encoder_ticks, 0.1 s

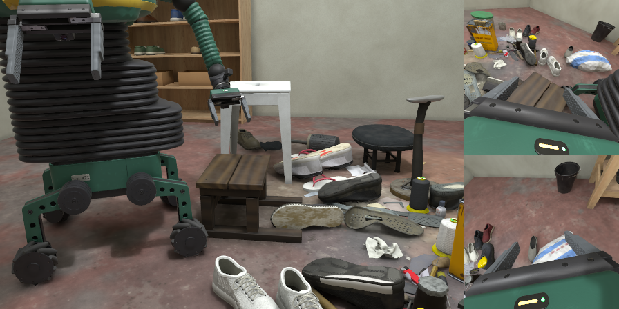R joints 62 52 -42 136 -28 -49 -135, -16 -648 641, -6 -66 -75, -100 9 0, 110. L joints 21 103 22 71 48 40 21, 448 3 391, 0 -82 -58, -100 1 -1, 110. Torso joints 430. Base. Camera 90 -1305 687, 25 92 -30, 96 -27 -3
2752,2642,1570,3594,1727,1496,509,110,2283,3222,2298,2852,2597,2499,2285,110,430,0,0,2048

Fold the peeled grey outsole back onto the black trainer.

2755,2639,1568,3597,1723,1492,508,110,2286,3220,2299,2857,2597,2498,2281,110,430,-6,3,2056
